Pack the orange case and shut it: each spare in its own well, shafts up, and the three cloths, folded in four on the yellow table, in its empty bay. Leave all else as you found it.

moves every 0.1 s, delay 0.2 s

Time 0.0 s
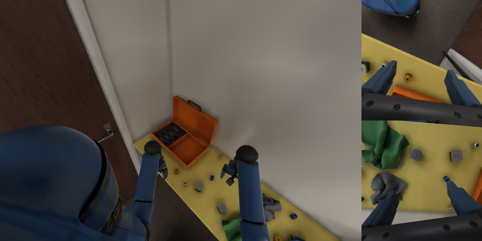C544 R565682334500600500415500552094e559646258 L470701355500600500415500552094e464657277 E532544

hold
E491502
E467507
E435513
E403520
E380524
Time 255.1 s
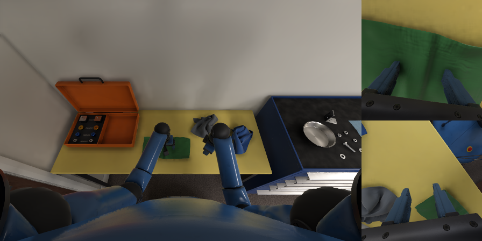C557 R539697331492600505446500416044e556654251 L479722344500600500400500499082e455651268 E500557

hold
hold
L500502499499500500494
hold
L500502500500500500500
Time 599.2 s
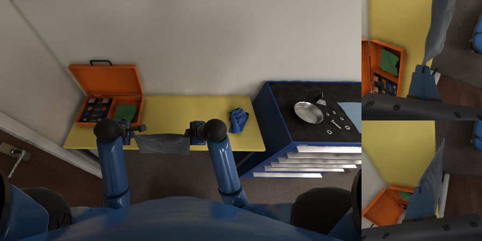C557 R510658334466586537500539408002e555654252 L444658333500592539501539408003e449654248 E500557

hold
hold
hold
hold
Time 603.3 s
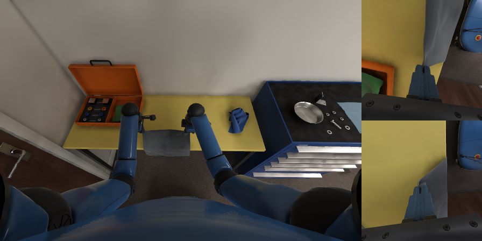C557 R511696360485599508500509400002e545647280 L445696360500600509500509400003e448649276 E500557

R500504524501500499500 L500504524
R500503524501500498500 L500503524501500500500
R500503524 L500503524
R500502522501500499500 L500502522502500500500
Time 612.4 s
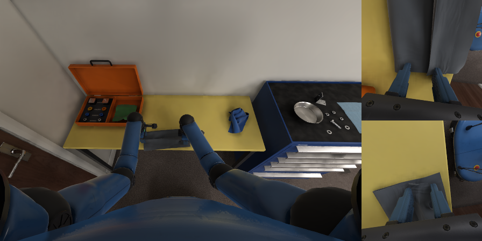C557 R510721356500600501496501400035e541645284 L443721359500600500495500400043e447648281 E500557

R499483501500500501512 L498483499500500500508
R498482500 L496482499
R497482500500500500511 L495482499500500500514
R496483500 L494483499
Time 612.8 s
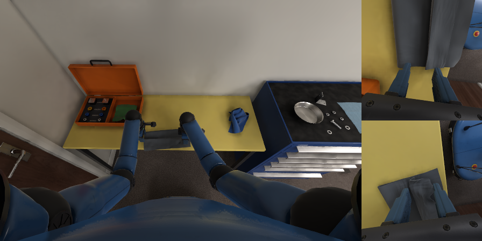C557 R510716355500600500496500400045e542646282 L443716358500600500495500400043e447648279 E500557

R497484500500500500504 L494484499500500500513
R498487500 L496487500
R499491500 L497491500
R499495500 L498495500
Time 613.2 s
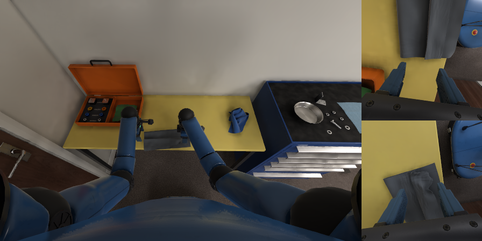C557 R509708355500600501496500400060e541646282 L440708358500600500496500400060e446648278 E500557

L500498500
hold
L500500500
R500500501500500500492 L501501500500500500492
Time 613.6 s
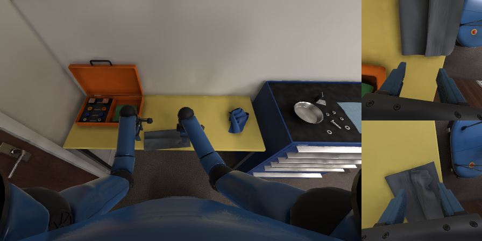C557 R508706355500600500496500400060e541646282 L439706358500600500495500400060e446648278 E500557

R499502504498499500500 L505502502498499500500
R497505508497498501479 L510505503497498500478
R495507512496497503500 L515507505496497500500
R494509514495496503480 L519509506495495500478
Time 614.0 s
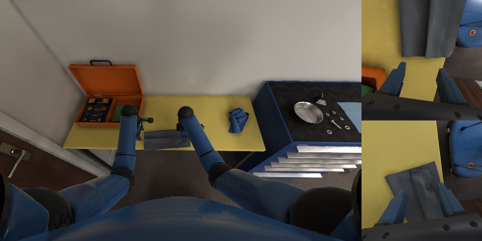C557 R508706356500600499496499400060e541645284 L440706358500600499496499400060e446648280 E500557

R494509515495496503500 L520509507495495500500
R494509514495496503490 L520509506495496500490
R495508512496496503500 L517509505495496500500
R496508509497497502500 L512510504496497500500
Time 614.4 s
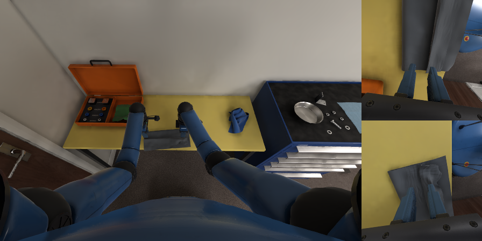C557 R505711363495599491503491400018e538639294 L449711361500600491503491400019e448645286 E500557

R497510505498498501500 L507510502
R499510502 L503510501
R500510500 L501510500
R500509500 L501509499
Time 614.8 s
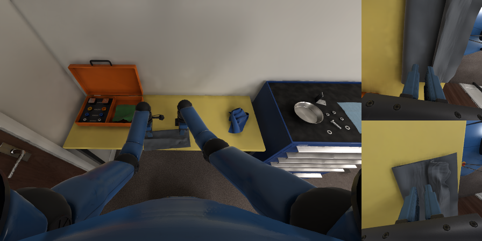C557 R503715366493599486507486401015e535632303 L453715363500599486507486401015e450642292 E500557

R500506500 L500506499
hold
hold
hold
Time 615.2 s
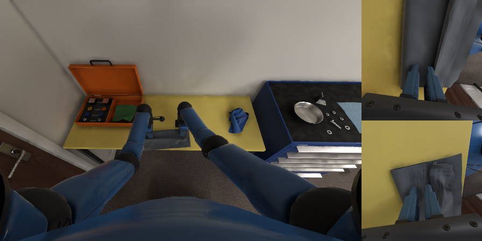C557 R503718366493599486507486401015e534630306 L454719363501599486507486401015e451642293 E500557

R500502499 L500502500
R500505499 L500505500
R500506500 L500506500
R500506501 L500505500
hold
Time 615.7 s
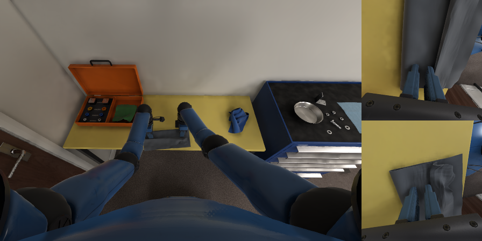C557 R503720366493599486507486401015e534629306 L454720363501599486507486401015e450641294 E500557

hold
L500501500500499500500
hold
hold
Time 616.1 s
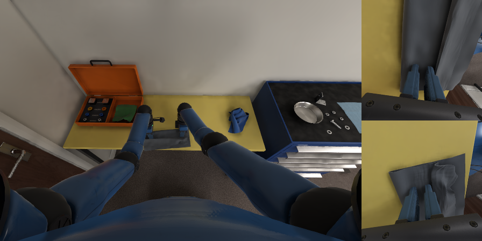C557 R503721367493599486507487401015e533628308 L454721363501599487506487401016e450641294 E500557

hold
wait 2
R500502498501500500506 L500501499501500500506
R500502496502500500511 L500501497502500500511
R501501495502500501500 L500501496502500500500
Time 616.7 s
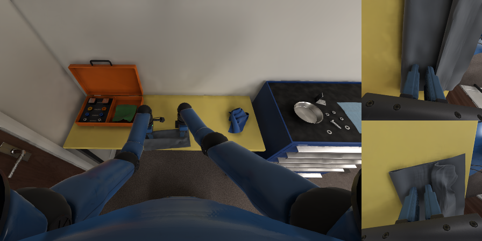C557 R503721367493599487507487401015e533628308 L454721363501599487507487401015e450641294 E500557

R501501495502500501510 L500501496502500500515
R500502496501500500500 L500501497502500500500
R500502497501500500505 L500501498501500500506
R500502497501500500500 L500501498501500500500
